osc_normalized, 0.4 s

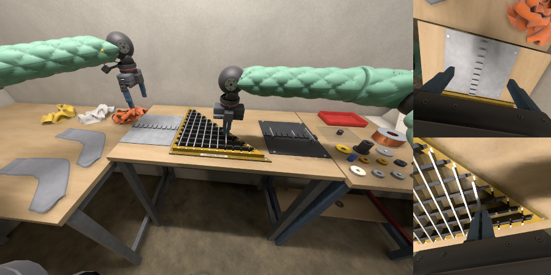R 620 -20 68, 0 0 -100, 0 -100 0, 3. L 716 393 147, 0 0 -100, 100 0 0, 110. Base. Head 6 39. Camera 147 12 414, 77 8 -63, 11 -99 0

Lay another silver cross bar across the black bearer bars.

[-0.003, 0.008, -0.026, 0.000, 0.000, 0.000, 1.00, 0.000, 0.000, 0.000, 0.000, 0.000, 0.000, -1.00, 0.000, 0.000, 0.000, 0.000, 0.000]
